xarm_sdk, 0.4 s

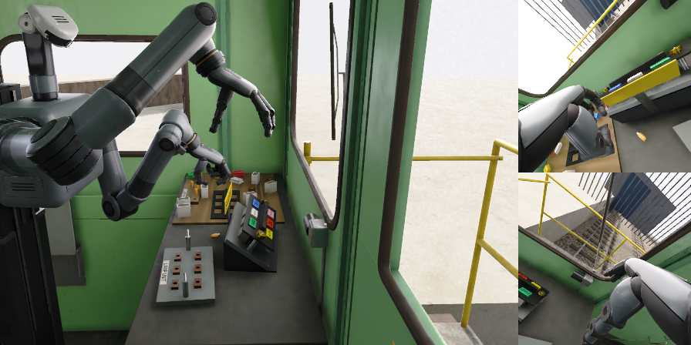R 562 -153 429, 0 0 -100, 100 0 0, 96, tips 17 -13 122, 29 106 123, 6 107 125, -18 107 121. L 441 169 179, -3 12 -99, -94 -35 -1, 11, tips 17 -27 107, 26 -65 108, 6 -43 74, -13 -40 66. Base. Camera 655 -1095 639, -5 95 -31, 100 6 1
right.set_servo_cartesian([561.8, -152.6, 428.9, -180.0, 0.0, 90.0])
right.set_gripper_position(850)
right.move_thumb(16.8, -12.7, 121.9)
right.move_index(29.1, 106.0, 123.5)
right.move_middle(5.6, 107.0, 124.6)
right.move_ring(-18.0, 106.8, 121.1)
left.set_servo_cartesian([441.4, 168.6, 179.1, -179.2, 7.2, -69.3])
left.set_gripper_position(98)
left.move_thumb(17.2, -26.5, 107.1)
left.move_index(25.6, -64.9, 108.5)
left.move_middle(5.6, -43.3, 74.1)
left.move_ring(-13.1, -40.4, 65.9)
base.move(0.0, 0.0, 0.0)

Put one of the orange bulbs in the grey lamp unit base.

right.set_servo_cartesian([561.5, -151.6, 429.0, -180.0, 0.0, 90.0])
left.set_servo_cartesian([434.2, 168.1, 155.6, -177.2, 17.1, -84.6])
left.set_gripper_position(104)
left.move_thumb(17.2, -26.5, 107.6)
left.move_index(25.6, -66.5, 109.1)
left.move_middle(5.6, -43.3, 75.4)
left.move_ring(-13.2, -40.5, 67.0)
